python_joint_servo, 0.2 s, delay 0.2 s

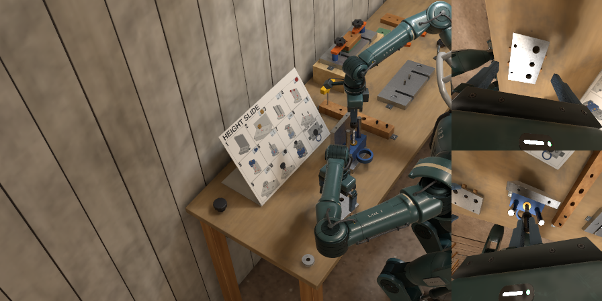R joints 127 10 -116 90 -52 75 33, 434 -3 216, 0 0 -100, 55 -84 0, 11. L joints 87 62 -90 128 -93 88 146, 354 230 82, 0 0 -100, 99 -15 0, 108. Torso joints 333. Base. Camera -235 1193 1531, 52 -46 -72, -77 -62 -15
right.servo_j([2.216, 0.178, -2.018, 1.569, -0.912, 1.317, 0.577])
right.gripper.move(0.011)
left.servo_j([1.513, 1.090, -1.573, 2.228, -1.624, 1.544, 2.554])
left.gripper.move(0.108)
torso.move(0.333)
base.move(0.000, 0.000, 0.000)

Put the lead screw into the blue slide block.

right.servo_j([2.322, 0.111, -2.169, 1.568, -0.759, 1.223, 1.342])
right.gripper.move(0.000)
left.servo_j([1.512, 1.090, -1.573, 2.227, -1.623, 1.543, 2.554])
